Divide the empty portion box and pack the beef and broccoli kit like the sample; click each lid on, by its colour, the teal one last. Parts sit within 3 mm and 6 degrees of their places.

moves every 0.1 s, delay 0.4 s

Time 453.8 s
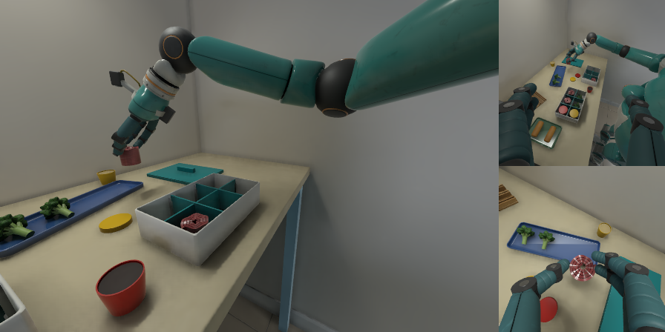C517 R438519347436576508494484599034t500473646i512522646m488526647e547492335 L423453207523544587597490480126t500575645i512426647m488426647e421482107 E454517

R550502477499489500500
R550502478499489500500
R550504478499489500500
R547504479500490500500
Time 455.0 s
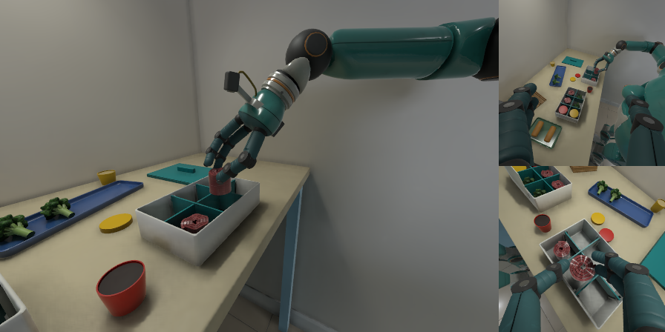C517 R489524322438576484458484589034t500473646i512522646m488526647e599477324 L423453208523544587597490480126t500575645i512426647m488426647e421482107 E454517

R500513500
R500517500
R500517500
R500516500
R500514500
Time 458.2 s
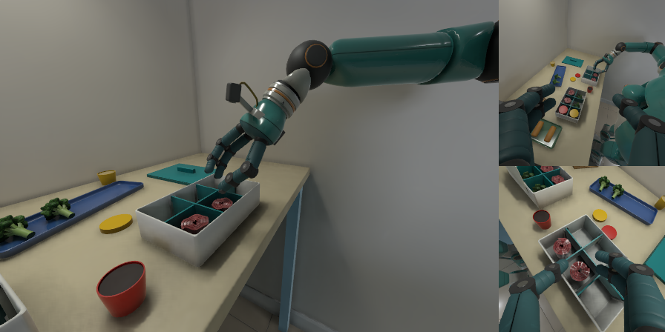C517 R489527322438576484458485590039t500471646i512527646m488528647e599478324 L423453207522544587597490480079t500553646i512456647m488456647e421482106 E454517

Lt500492500 B501494484
R501500501 Lt500499499 B501489469
Lt500493499i500508499m500508499 B501484455
Lt500495500i500501500m500501500 B501479443
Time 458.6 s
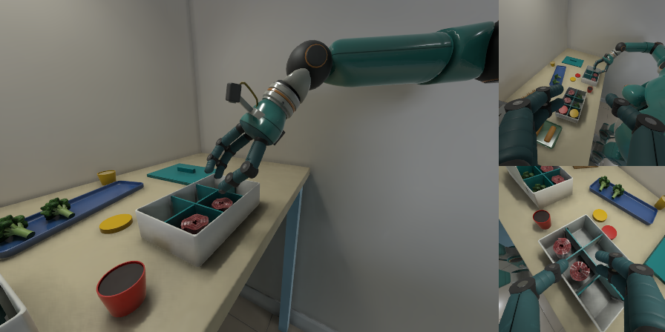C517 R489527322438577484459484590039t500471646i512527646m488528647e600478324 L423453208523544587597490479059t500542646i512465647m488465647e421482107 E454517

Lt500492499i500504499m500504499 B501476435
Lt500498500i500497500m500497500 B501474429
B502473426
B502473427
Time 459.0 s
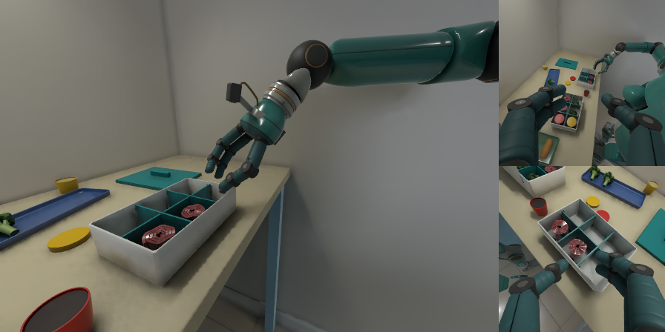C517 R500526327437577486461485591039t500471646i512527646m488528647e610476325 L429452214526544586597490476047t500535645i512471647m488471647e424481114 E454517

Lt500501500 B501475431
B501478439
B501482448
B501486461
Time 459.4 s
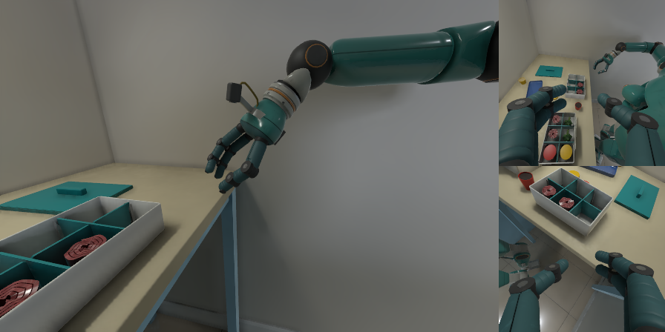C517 R497523327437576488464485592039t500471646i512527646m488528647e608473322 L424449216528544585596490473047t500532645i512469647m488469647e416477116 E454517

B501491475
B500496489
hold
hold
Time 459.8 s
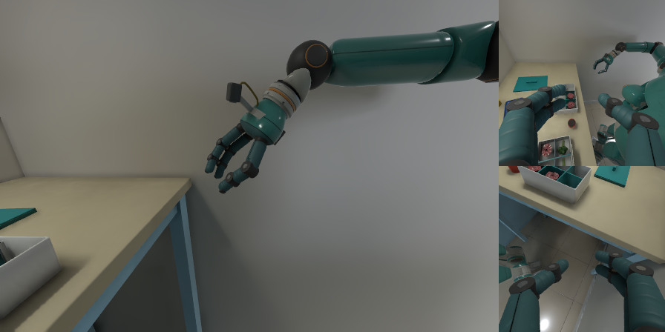C517 R492527324437576486460485591039t500471646i512527646m488528647e602477323 L423452211525544586597490477048t500533645i512468647m488468647e419481110 E454517

hold
hold
hold
hold
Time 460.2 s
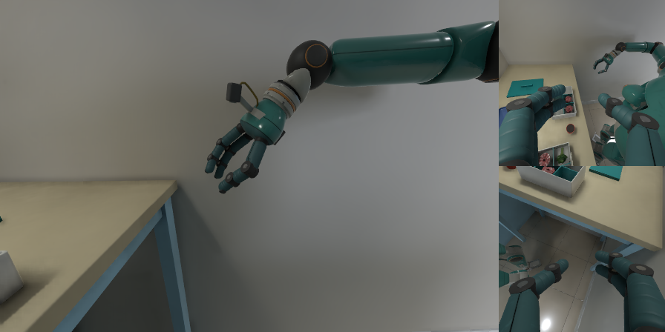C518 R491529318438576484458484589039t500471646i512527646m488528647e601479321 L425455203522544587598490480048t500533645i512468647m488468647e424484102 E454517

hold
E502501
E515501
E540502
E572503
E604504
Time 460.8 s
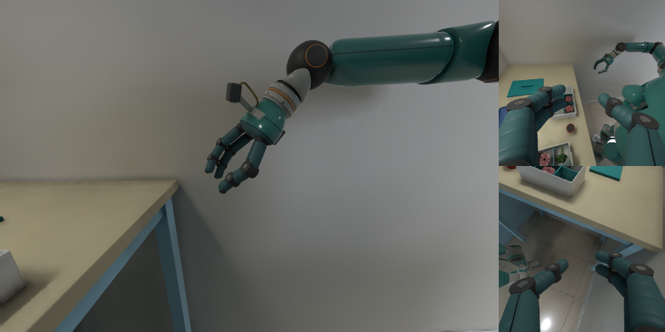C517 R493526325438577484458485590039t500471646i512527646m488528647e604476327 L427452210523544587597490480048t500533645i512468647m488468647e425481109 E454517

E630505
E648505
E656506
E654506
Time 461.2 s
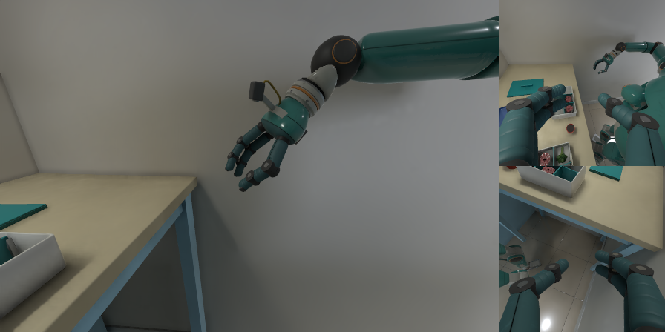C517 R498527323436576490466485593039t500471646i512527646m488528647e608478315 L422453214530544585595490471048t500533645i512468647m488468647e412482113 E465518

E640506
E617505
E586503
E551502
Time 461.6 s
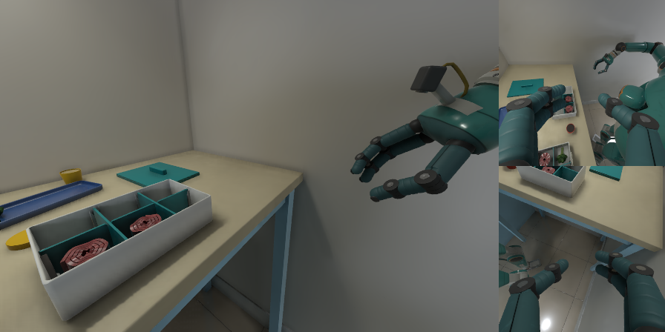C518 R548525310440577524519485597039t500471646i512527646m488528647e638476247 L426451256569544557567490426048t500533645i512468647m488468647e366480175 E501519

hold
hold
hold
hold
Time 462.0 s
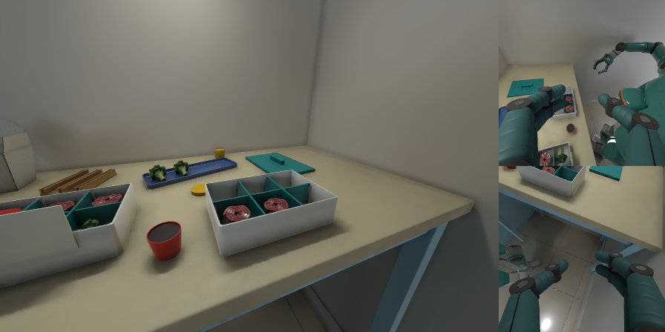C521 R588525269464577554571485569039t500471646i512527646m488528647e626476165 L458451293589544507513490401048t500533645i512468647m488468647e362480262 E529520

hold
hold
hold
L500502502
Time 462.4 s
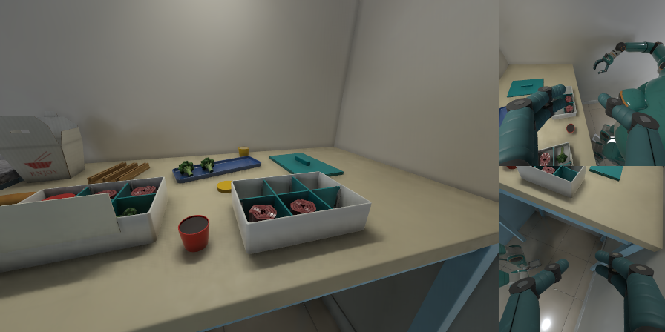C521 R587522260472577558579485559039t500471646i512527646m488528647e612473153 L461448301590544496500490400048t500533645i512468647m488468647e362477282 E532520

L500505506499498502500
L501511512497495504500e502504504
L501517518496492505500e505507507
L501523524495490506500e506507507
L500527529494488508500e505507507
L500533534493485510500e508506510
L500538537493483511500e508509511
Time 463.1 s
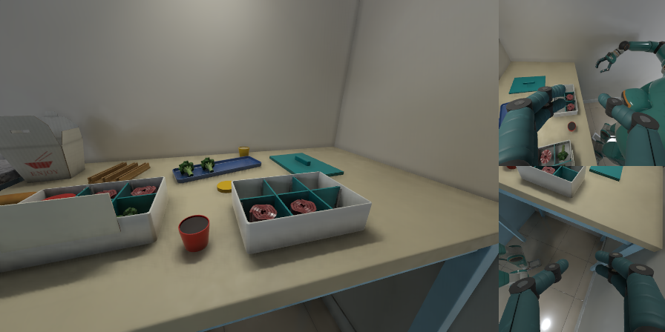C521 R587522260472577558579485559039t500471646i512527646m488528647e612473153 L462452305588547499505488401048t500533645i512468647m488468647e363479284 E532520

L499540539493481512500e509509512
L498544541493479513500e511512514
L497542540494478513500e513510515
L496543539495477513500e514509515
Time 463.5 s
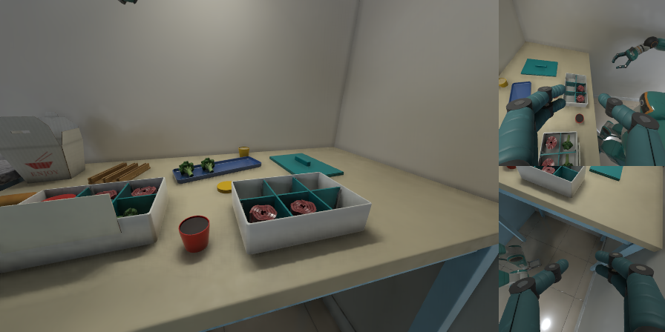C521 R587523260472576558579485559039t500471646i512527646m488528647e612473152 L462465319580559510526480405048t500533645i512468647m488468647e366482287 E532520

L496542538497476513500e515508515
L495539536499476513500e516507516
L495535533501476512500e517506516
L495531530503476511500e516506515
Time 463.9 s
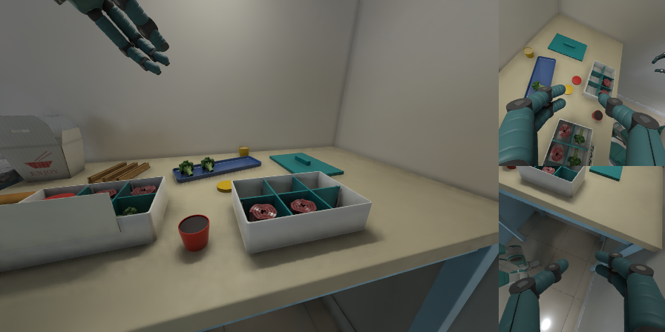C521 R592525254471577557578484560039t500471646i512527646m488528647e618475147 L463487329562574526558479421048t500533645i512468647m488468647e376489285 E532520

L495523527506478510500e516504514
L496519524507480509500e516503513
L497515521507482507500
L498510518508484506500
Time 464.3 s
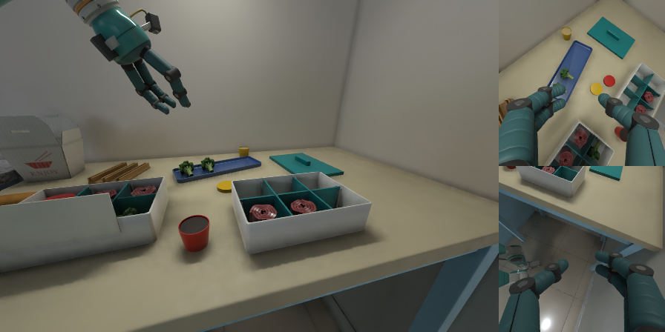C521 R587523260472577558579485559039t500471646i512527646m488528647e612473153 L457501351535584542584492446048t500533645i512468647m488468647e379489300 E532520

L498507515508486505500
L499504512508489504500
L500502509507492502500e507499506
L500501506505495501500e504498504
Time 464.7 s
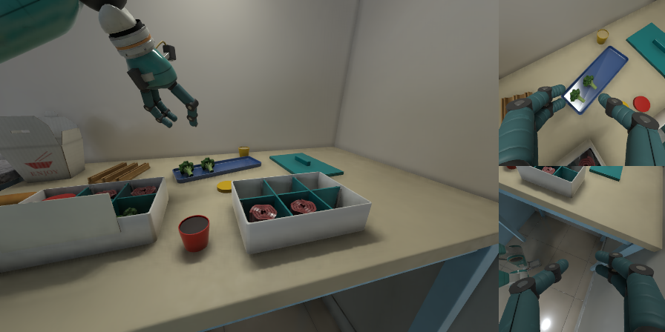C521 R587522260472577558579484559039t500471646i512527646m488528647e612473153 L455509362510582557596507472048t500533645i512468647m488468647e385491305 E532520

L500500503503497501500e502499502
hold
L500500500
hold
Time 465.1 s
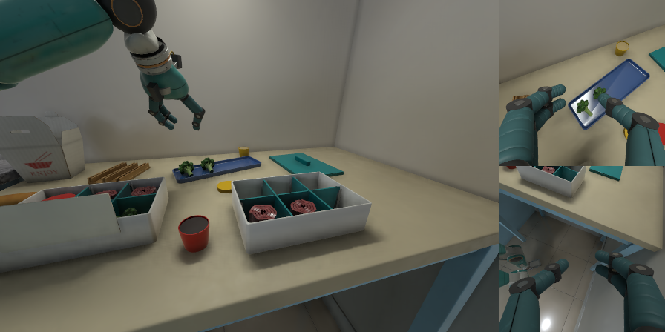C521 R587523260472577558579485559039t500471646i512527646m488528647e612473153 L454510367497575566598514488048t500533645i512468647m488468647e389491308 E532520

hold
L500507500
L500516500
L500528500
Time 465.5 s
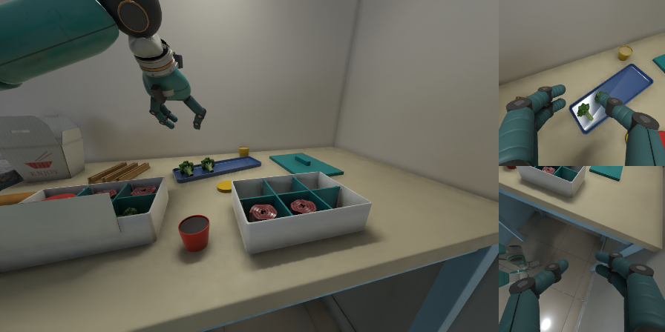C521 R587522260472577558579485559039t500471646i512527646m488528647e612473153 L454510367495574567598515490048t500533645i512468647m488468647e389491308 E532520

L500533500
L500530500
L500521500
L500511500
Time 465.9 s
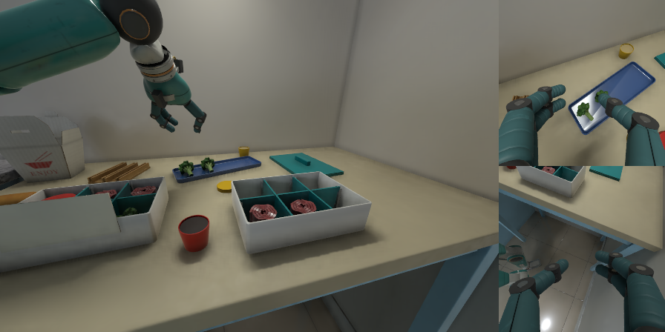C521 R592525255471577557578485560039t500471646i512527646m488528647e618475147 L457517360494574567598515491048t500533645i512468647m488468647e392496299 E532520

Le499498500
hold
hold
L499506498499499500500
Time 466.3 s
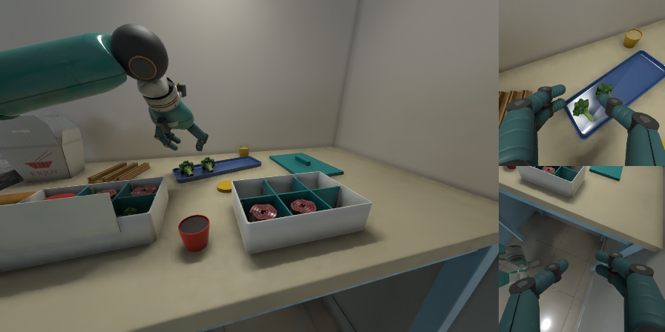C521 R592525255471577557578485560039t500471646i512527646m488528647e618475147 L457529360494574567598515491048t500533645i512468647m488468647e392501296 E532520

L498512497
L498517497
L499517498
L499516499
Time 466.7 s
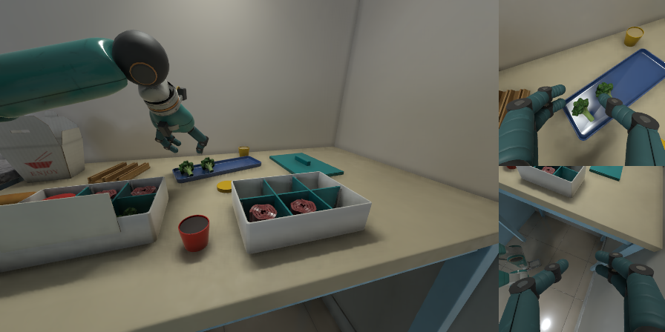C521 R592525255471577557578485560039t500471646i512527646m488528647e618475147 L457529360494574567598515491048t500533645i512468647m488468647e391501296 E532520

L500513499
hold
L500502500
L500500500
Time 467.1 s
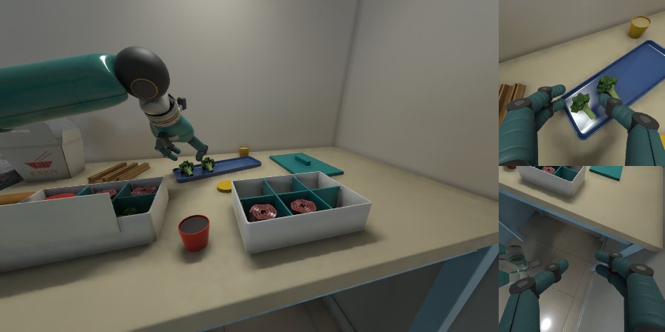C521 R592525255471577557578485560039t500471646i512527646m488528647e618475147 L456536359494575566598515492048t500533645i512468647m488468647e391504294 E532520

Lt500492500i500508500m500508500
Lt500488500i500512500m500512500
Lt500499500i500501500m500501500
Lt500497499i500503499m500503499
Lt500499500i500501500m500501500
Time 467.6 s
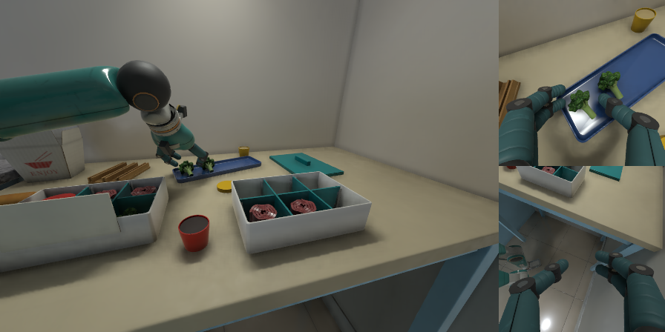C521 R592525255471577557578485560039t500471646i512527646m488528647e618475147 L456539359494575566598515492047t500533645i512468647m488468647e391505294 E532520

Lt500495499i500504499m500504499
Li500503500m500503500
Lt500498500
Li500500501m500500501
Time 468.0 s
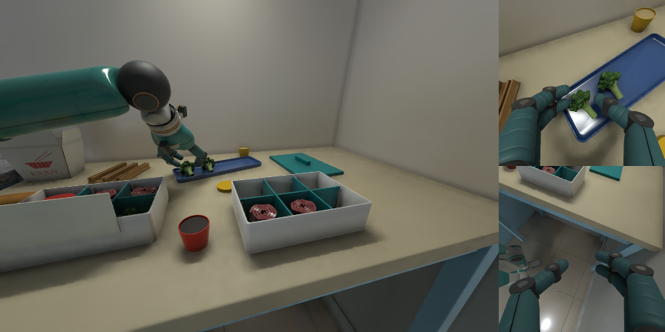C521 R592525255471577557578485560039t500471646i512527646m488528647e618475147 L456539359494575566598515492032t500525645i512476646m488476646e391505294 E532520

Lt500498500i500501500m500501500
Li500502500m500502500
Lt500498500
Lt500498500
Li500501500m500503500
Lt500498500i500502500
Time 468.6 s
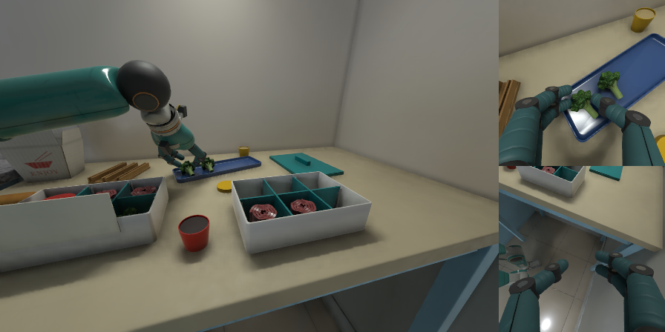C521 R592525255471577557578485560039t500471646i512527646m488528647e618475147 L456539359494575566598515492025t500521645i512479646m488478647e391505294 E532520

L500496500m500503499
L500487500t500497500m500503499
L500475500m500503499e500487506
L500464500t500502500i500499500m500499500e500481508
L503460498501504500500e498480507
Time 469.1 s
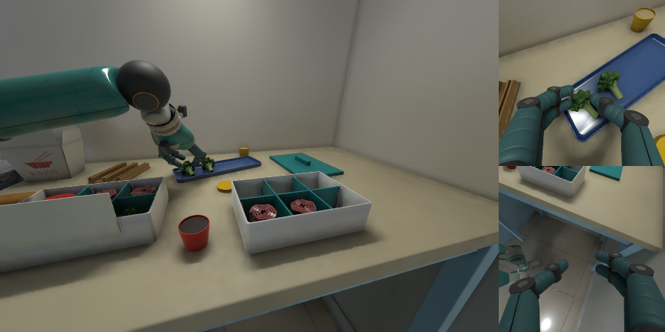C521 R592525255471577557578485560039t500471646i512527646m488528647e618475147 L456538359494575566598515492023t500520645i512481646m488479647e391505294 E532520

L506471495500507500500
L503488496500505500500
hold
hold
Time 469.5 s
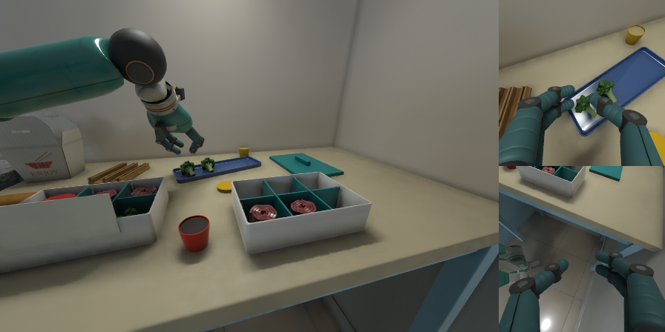C521 R587522260472576558579484559039t500471646i512527646m488528647e612473152 L454522366496574567598515489022t500520645i512481646m488480646e387496305 E532520

L499506501500497500500t500507500i500493500m500494500
L498512502500495500500t500512500i500487500m500488500
L498517503500493500500
L497519504500493500500i500493500
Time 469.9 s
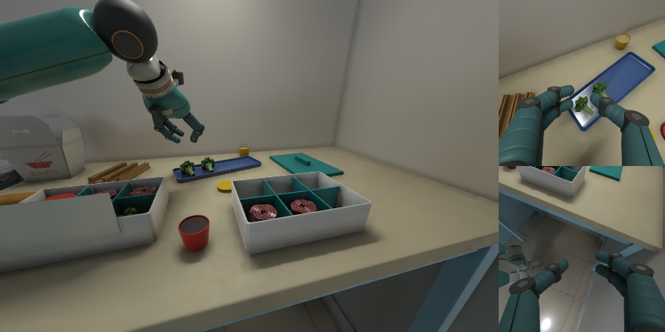C521 R592525255471577557578485560039t500471646i512527646m488528647e618475147 L458521357499574567598515486024t500521645i512481646m488480646e390496297 E532520

L497520504500494500500
L498520502500495500500
L499520501500497500500
L500520500
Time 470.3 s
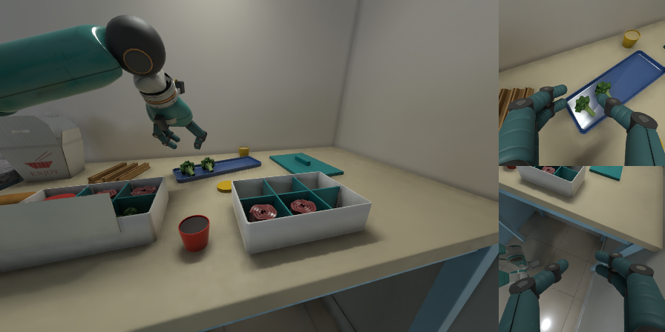C521 R587522260472577558579485559039t500471646i512527646m488528647e612473153 L454525366493574567599515493046t500532645i512469646m488469646e388498305 E532520

L500519500e499505497
L500515500
L500509500
hold
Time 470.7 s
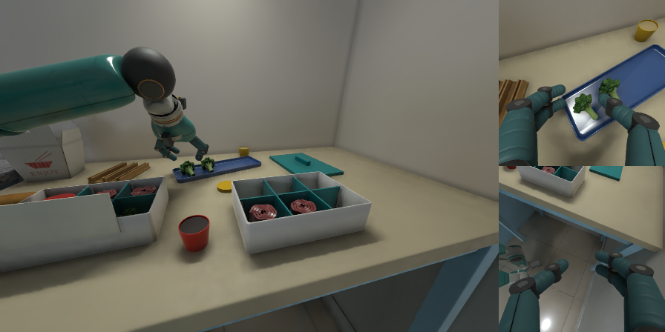C521 R592525255471577557578485560039t500471646i512527646m488528647e618475147 L456537359489574566599515499048t500533645i512468646m488468646e393506295 E532520

hold
hold
L500501500500499500500
Lt500496500i500504500m500504500
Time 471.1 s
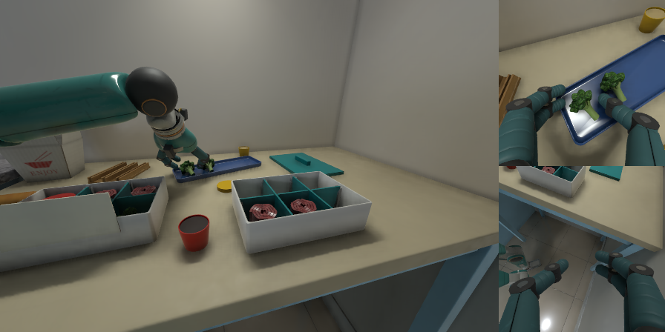C521 R592525254471577557578484560039t500471646i512527646m488528647e618475147 L456541359489574566599515499048t500533645i512468646m488468646e393506295 E532520

L500501500t500489500i500512500m500511500
Lt500489500m500511500
Lt500498500i500502500m500502500
Lt500499499i500500499m500501499
Lt500496499i500502499m500504499
